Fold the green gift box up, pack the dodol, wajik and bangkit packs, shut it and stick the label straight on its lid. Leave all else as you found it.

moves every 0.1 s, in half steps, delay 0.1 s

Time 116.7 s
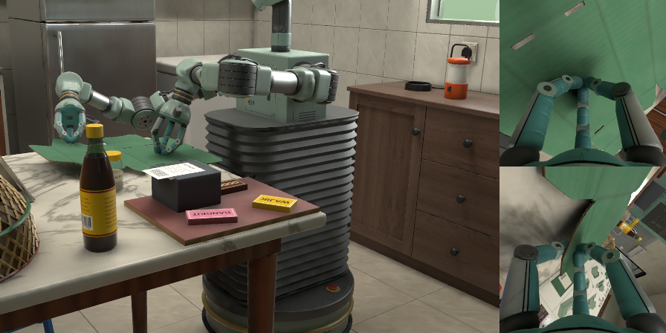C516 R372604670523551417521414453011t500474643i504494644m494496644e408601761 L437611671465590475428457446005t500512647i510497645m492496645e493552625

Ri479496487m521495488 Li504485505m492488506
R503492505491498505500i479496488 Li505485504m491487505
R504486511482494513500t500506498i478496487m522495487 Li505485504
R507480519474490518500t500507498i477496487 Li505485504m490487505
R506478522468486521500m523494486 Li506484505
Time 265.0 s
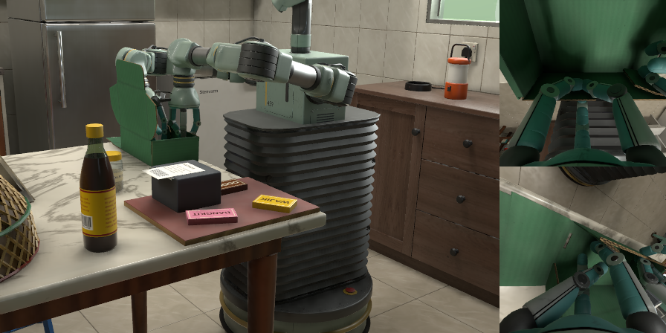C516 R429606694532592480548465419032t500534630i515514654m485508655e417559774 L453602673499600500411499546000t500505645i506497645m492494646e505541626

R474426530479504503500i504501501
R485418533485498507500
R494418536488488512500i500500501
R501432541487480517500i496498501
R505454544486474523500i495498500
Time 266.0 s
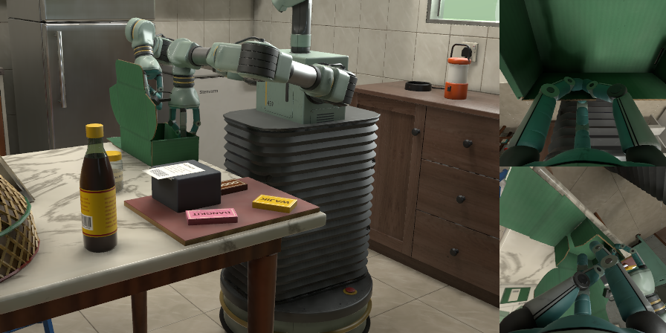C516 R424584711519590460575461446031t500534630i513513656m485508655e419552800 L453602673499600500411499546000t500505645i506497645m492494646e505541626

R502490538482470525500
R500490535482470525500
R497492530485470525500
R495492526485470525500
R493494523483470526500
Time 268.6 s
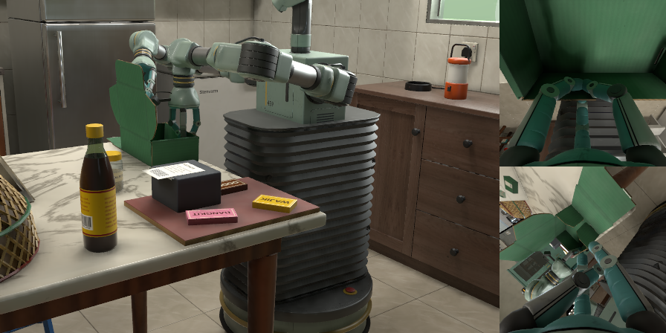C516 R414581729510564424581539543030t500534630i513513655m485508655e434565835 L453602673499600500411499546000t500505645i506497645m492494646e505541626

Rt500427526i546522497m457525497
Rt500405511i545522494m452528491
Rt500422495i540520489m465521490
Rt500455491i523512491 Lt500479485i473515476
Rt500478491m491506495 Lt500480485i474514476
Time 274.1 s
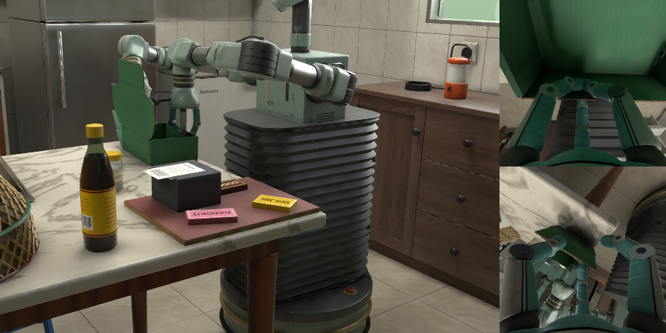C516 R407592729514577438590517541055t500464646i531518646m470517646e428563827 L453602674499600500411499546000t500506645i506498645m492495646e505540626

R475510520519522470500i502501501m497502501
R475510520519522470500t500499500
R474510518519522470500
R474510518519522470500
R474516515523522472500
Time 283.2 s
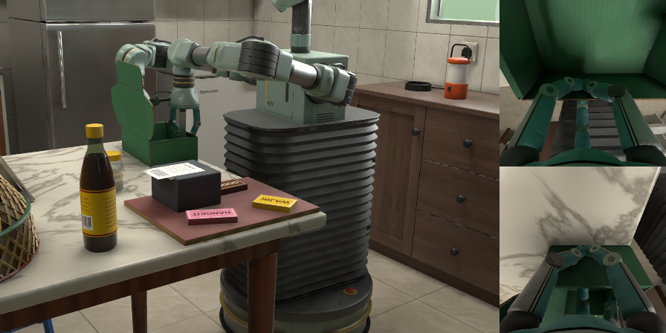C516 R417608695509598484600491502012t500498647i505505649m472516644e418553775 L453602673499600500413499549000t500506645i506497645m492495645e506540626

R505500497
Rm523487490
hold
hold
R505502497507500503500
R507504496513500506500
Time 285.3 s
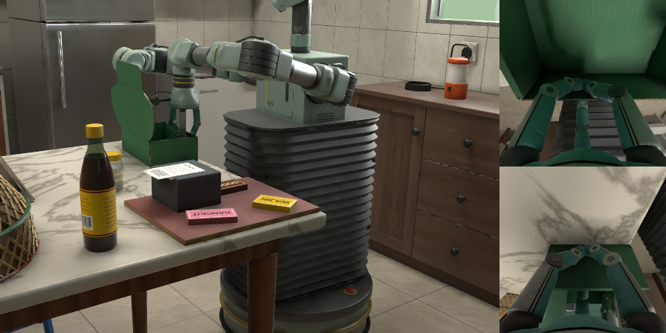C516 R416608696518593469598483504010t500498647i506504649m474515645e417558782 L453602673499600500413499549000t500505645i506497645m492494645e506540626

hold
R508498493504500502500m520489489
R509496492514500508500
R510494489524500513500
R510494489528500516500
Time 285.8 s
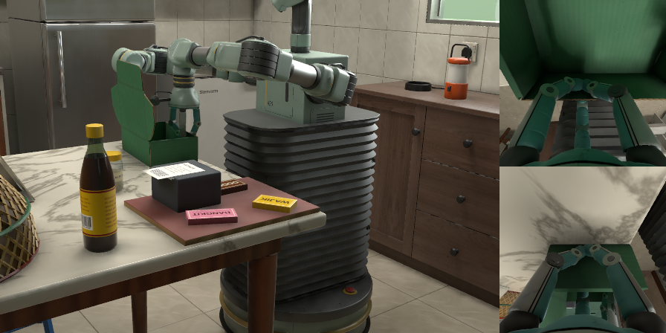C516 R416608695517594470598483503005t500498647i506505649m480511643e417559783 L453602673499600500413499549000t500505645i506497645m492495645e506540626

R509494492529500518500m515491491
R509494492523500514500
R509494495515500510500
R507496496
hold
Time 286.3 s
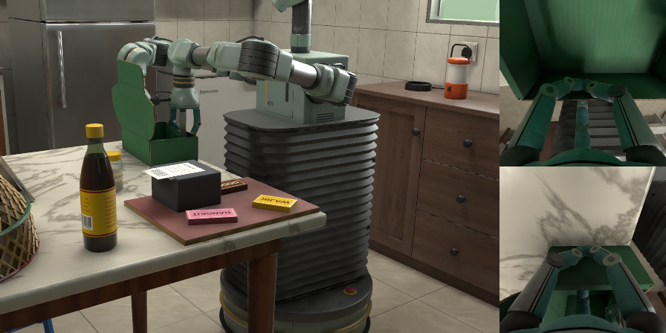C516 R417608695506599488600494501004t500498647i505506649m482510642e418550772 L453602673499600500413499549000t500505645i506497645m492495645e506540626

Rm513493493
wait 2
Rt500523484i468478472m509495496 L502510499t500481487i476514480m526516479
Rt500521486i470480475m506496497 L502504499t500493495i488506491m514509490
Rt500520488i472481478m503498499 L502498499t500507500i504497500m498500499
R505498497502500499500t500518489i474482480m502498499 L503492498t500512502i510494502m493497501
Ri475482481m502499499 L503486501t500513502m492497501
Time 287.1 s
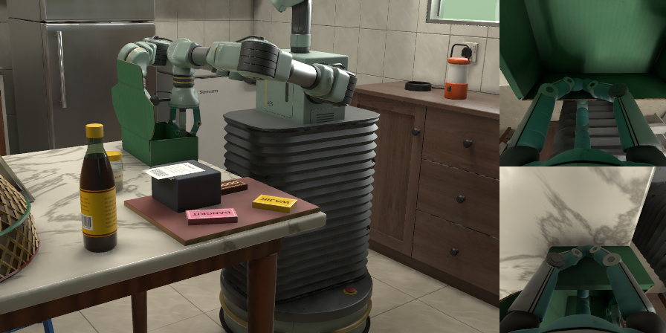C516 R417608695506599488600494501004t500498647i505506649m482511642e419550772 L453602673500600500413500549000t500507644i506497644m491494645e506540626

Rt500516490i476482481m502498499 L503476501t500511502m492497501
Rt500511493i482485487m496502501 L501452502500498500500t500503501m497499501
R504498502501500502500t500511494 L499430503500494500500t500495500i496502500m503502500
R503498501i483485488 L495432510504482502500t500495500m504502500
Rt500509495i485486490m495502501 L491452517507470508500t500494500m505502500
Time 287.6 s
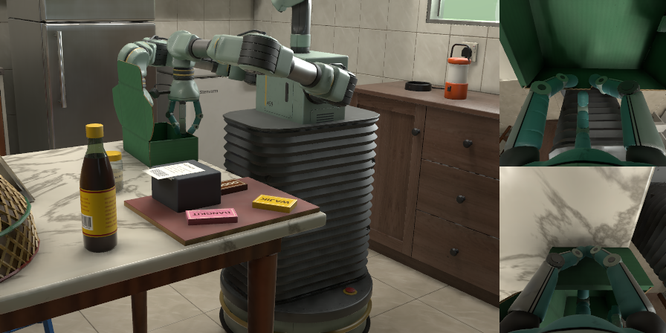C516 R417608695506599489600494501008t500499647i504508650m478513643e419550771 L453595673500600500412500548020t500519647i515492647m484491647e506535627

Rt500506495i487487489m498501501 L488476523510460508500t500495500i496502500m504502500
Rt500508494i486486488m500499500 L486488523511458510500t500495500i496502500m504502500
Rt500509493i484486486m504498499 L485494525511456510500t500495500i496502500m505503500
Rt500511493i483485486m505497499 L487494524511456510500t500495500i495503500
Rt500498501i499495498m499500503 L487494524511456510500t500495500i496503500m505503500
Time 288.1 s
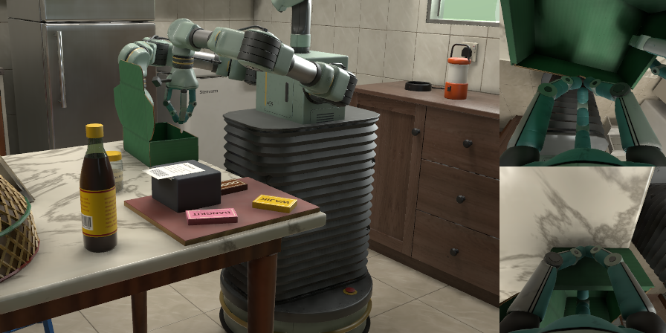C516 R417608694506599490600494501009t500498646i504507648m476514644e419549771 L450589678493600506403492522005t500510647i508495647m490494647e506535628

Rt500498501m496502503 L487494524510458508500t500495500i496502500m505503500
Rt500501499i495493496m499501502 L485494525510458508500t500496498i495503497m505503497
Rm501499500 L485494525510458508500t500494497i493504496m507504496
Rm502499499 L485494525511456510500
L487494524509456511500
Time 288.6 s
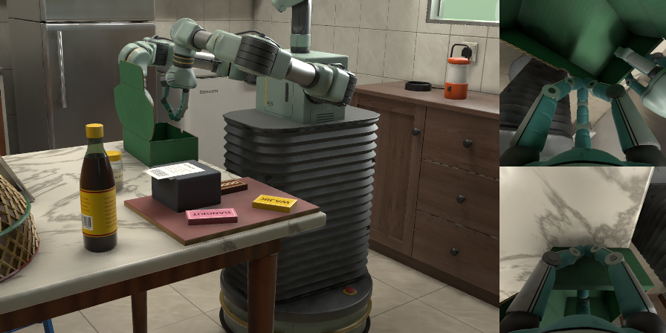C516 R417608695506599490600494501011t500496647i506506648m476514646e419549771 L446588684483598509402485487000t500507647i506496647m493496647e504538628

Rt500502498i494495496 L487494524509456511500
L485494525511458510500
L484496528511458510500
L482498529511458510500
L480498528511456510500e475520520
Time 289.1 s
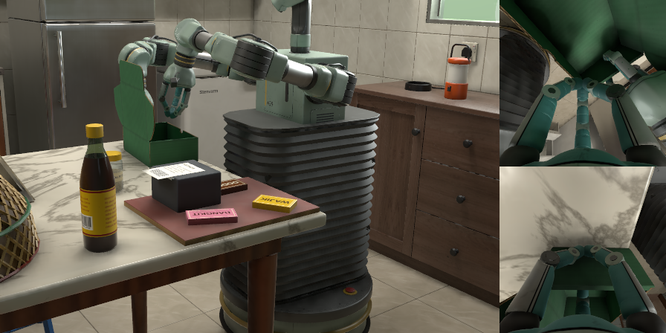C516 R417608695506599490600494501010t500495646i505506648m477513645e419550771 L442587689473596510413480454000t500507647i506496647m493496647e502540630

Ri495496496 L476500531511456510500
Rt500502498 L471504534510456508500
Ri495496497 L466506537510458508500
L467508534508462509500
Ri495497497 L472506531507468508500
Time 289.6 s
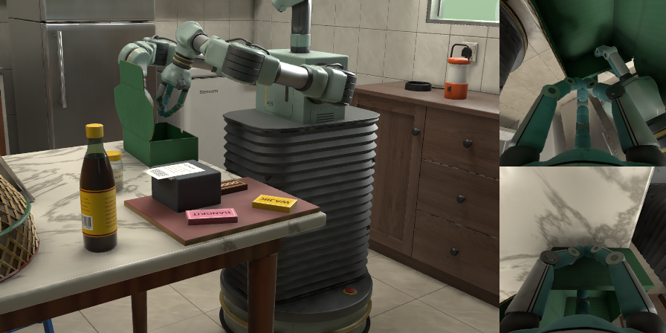C516 R417608695506599490600494501010t500495645i505506647m477513645e419549771 L435588697464593506435479427000t500507647i506496647m493496647e495543636

Rt500502499 L484504519506480506500
L493500509502490503500i494503497
Rt500501499i496497497
hold
Lt500496498
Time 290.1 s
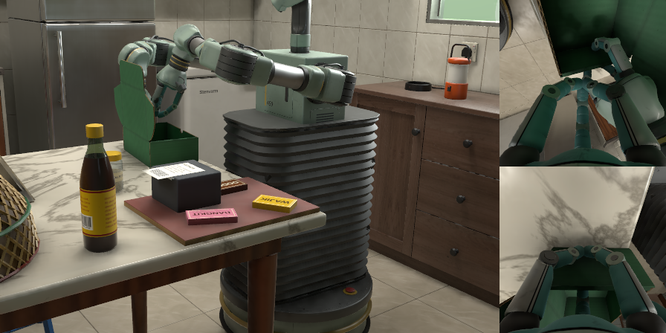C516 R417608695506599490600494501010t500495645i505506647m477513645e419549771 L431589701459591503448479417000t500507647i506496647m493496647e492544640

Ri496497498
hold
R503496501
R504496502
hold
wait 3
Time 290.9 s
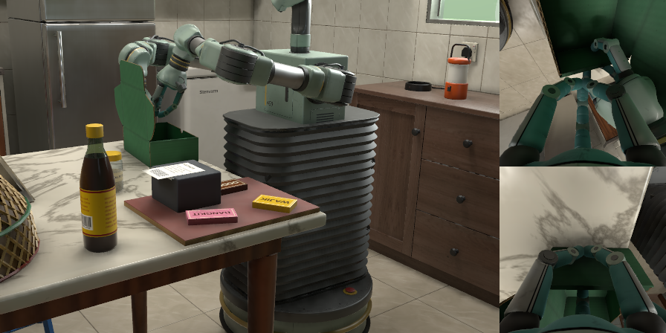C516 R417608695506599490600494501011t500494645i505506647m477513645e419549771 L431589701459591503448479417000t500507647i506496647m493496647e492544640

hold
Lt500496497
Li494503497
hold
Lt500496498m506503497
Rt500501499
Li495502497
hold
hold
Ri496498498
Lm505503497
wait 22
L508508498500502500500
L513518495500506500500
L513522495
L508520498
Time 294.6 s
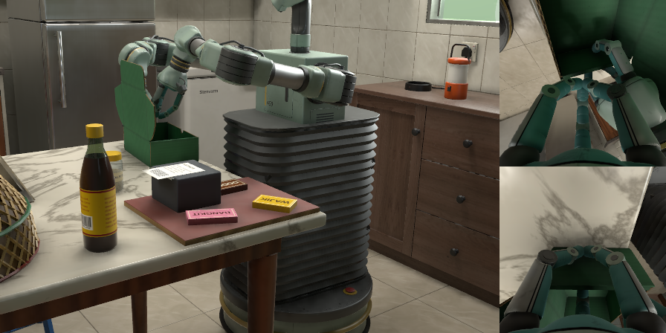C516 R417608695506599490600494501011t500494645i505506647m477513645e419549771 L432590700459591503447479418000t500507647i506496647m493496647e492546639

L503518498
L503518498
L503520498i496502498m505503497
L502524496i497501499m505503497
L501528497
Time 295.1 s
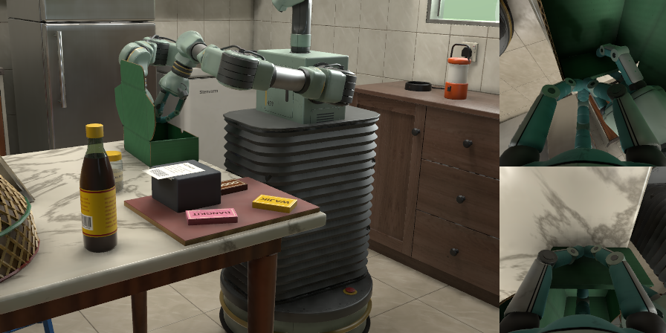C516 R417608695506599490600494501011t500494645i505506647m477513645e419549771 L433594700459591504446479419000t500508647i504497645m492497647e492548638

L501530497t500491496i494504497m511505494
Lt500482490i483510488m523512484
L501528497t500473482i474516477m533517472
hold
Li474517477
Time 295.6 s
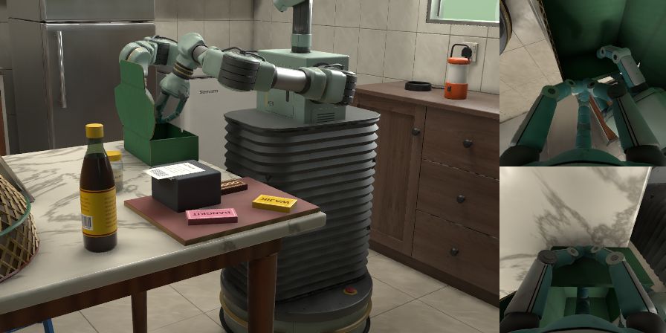C516 R417608695506599490600494501011t500494645i505506647m477513645e419550771 L433594699458590504446478419000t500507646i501497643m492498647e493549637

hold
Lm533515472
Lt500474484i475518478
hold
Lm534515472
Lt500474483
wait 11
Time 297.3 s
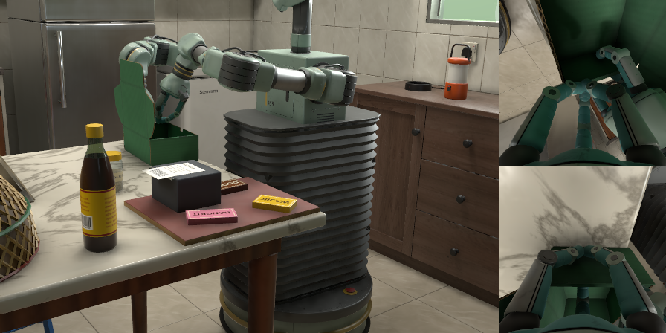C516 R417608695506599490600494501011t500494645i505506647m477513645e419550771 L433594699457590504446478419000t500505646i500496643m491499647e493549637

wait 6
Rt500499500i498498498 L501522502
Rt500492501i505503500m501500501 L501516502
Rt500482501i514508500m502499501 L499512503
Rt500480501i517510501 L499506503i475519477
Rt500486501i514507501 L500502504
R503492501t500495500 L502496503t500475483i475518477m533515472
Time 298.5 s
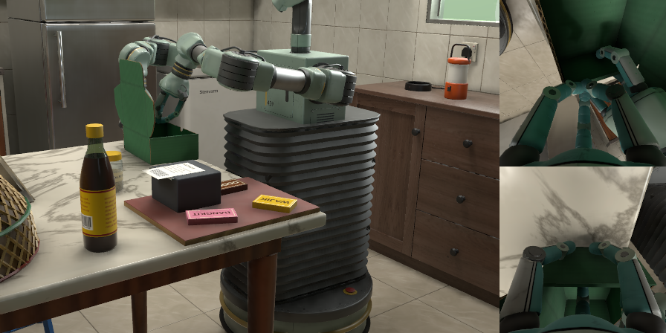C516 R417608695506599490600494501031t500476646i517513647m479513646e419550771 L432594699459591504446479419000t500505646i500496644m491499647e493549637

R507466500500502500500i502500499 L501484502t500483488i483514485m526511481
R512432500t500502500i498498499m503498500 L505470497t500498496i499504497m509501493
R516402507496506498500t500502500i497497499 L521458480t500509500i512497502m496494499
R517394520491508493500 L538454459499500498500t500504500i508499502m499496499
R513408537482512485500t500503500 L551458430496498493500t500511501i514495503m493492501
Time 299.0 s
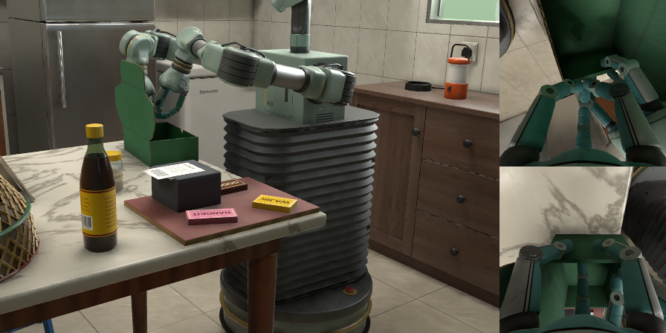C516 R419596695507599488600493499031t500475646i520513646m481511646e420544772 L434590698459591504446479419003t500510646i505495644m490497646e493546637

R508430551476514479500t500499500 L556462411492494486500t500516501i517492502m486490501
R503448559470514474500t500504498i494496497m507496497 L560466401488492479500t500522501i522488501m480488501
R502454562467514473500t500502500i499499500m500500501 L560468399487492478500t500525500i524486500m476486500
R503456559467516473500t500504499i495497498m504497498 L559468397486492476500t500523500i521488500m479488500
R503458556467516473500t500508497i490494495m510494495 L558470395487492478500
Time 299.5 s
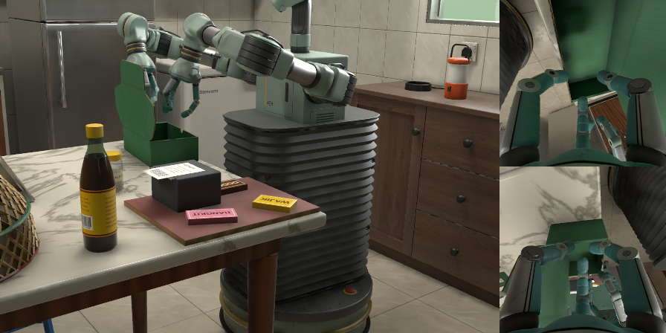C516 R420581707521592467597475492023t500479645i516510645m484509646e419544790 L447582677471595495447480418057t500537647i532482647m469482647e506537627

R505462551468516475500t500500501i502501501m498501501 L558470395487492478500
R504466549468516475500t500500501i499499500m501500500 L559472397487492478500
R503470547470518474500t500496503i507504504m492505504 L562472397487494478500
R503472545469518472500 L563474399488494479500
R502472543467518473500 L565476398489494481500
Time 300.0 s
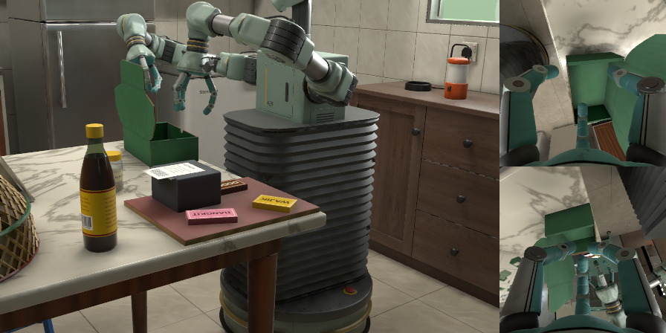C516 R421573717532575442588454488021t500480646i515509645m485509646e422554811 L460576654488598484448480417080t500548647i542476647m459476647e521528620

R504472542467516473500 L565476398488494484500
R503470545468516475500 L568478399488494484500
R505472544470516474500 L568478399488494484500
R505472544470518474500 L568480399490494483500
R504472542467518473500 L567478397491494485500
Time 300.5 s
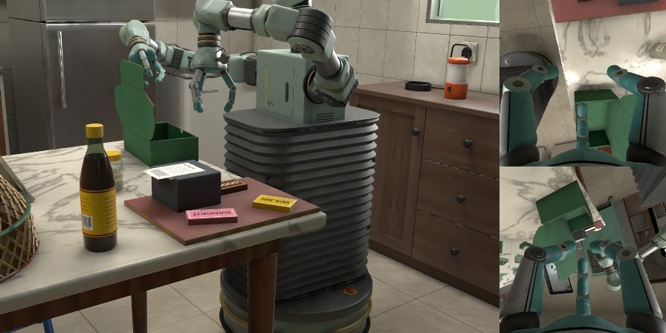C516 R421567727536552422575434491026t500479647i518510647m482510647e429563829 L475571630502597476449480416080t500548647i542476647m459476647e536521615

R504472542467518473500 L568478399491494485500
R504472542468516475500 L568478399489494486500
R504474537472514477500 L568480399488496484500
R502478531477512481500 L566480400488496484500
R504486519486508488500 L559482411491496485500
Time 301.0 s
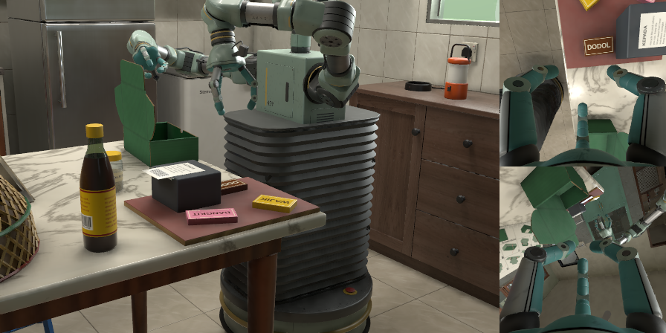C516 R422560735532524408560420499026t500479647i518510647m482510647e440567844 L490567607514594469450480416080t500548647i542476647m459476647e550517614

L549484426493496488500
L532490455
R502498499 L515494479496498498500
hold
hold
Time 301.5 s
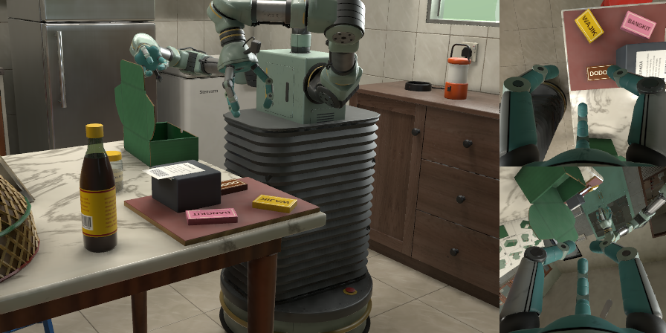C516 R422559737530519407556418502026t500479647i518510647m482510647e443567847 L498564595521592466451480415080t500548647i542476647m459476647e556515614

hold
B501501500
B507506497
B519515493
B532525489
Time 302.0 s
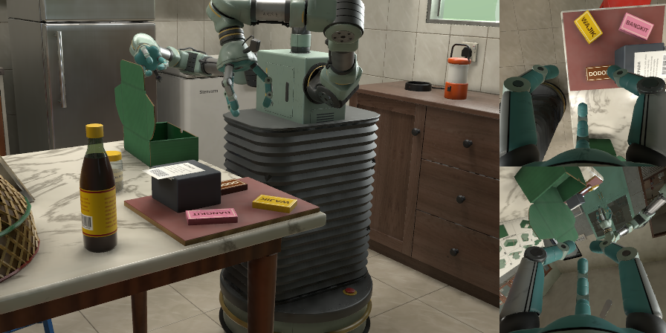C516 R421559737530519406557418502026t500479647i518510647m482510647e443567846 L497563594521591465451479416080t500548647i542476647m459476647e555515614

L497506488502500499500 B541531486
L499506491 B542532486
B535527488
B523518492
hold
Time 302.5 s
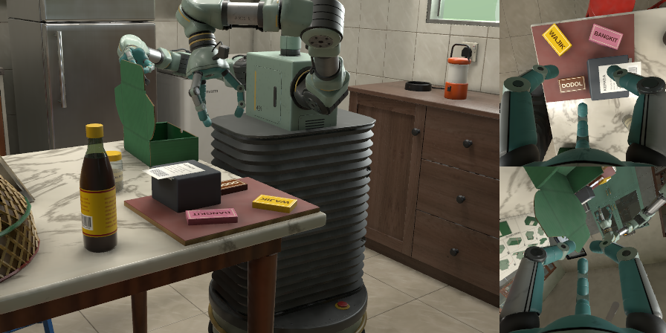C516 R412560717526520406556417498026t500479647i518510647m482510647e439567829 L481566572520591465447480418080t500548647i542476647m459476647e541515592

L507488512
hold
hold
hold
hold
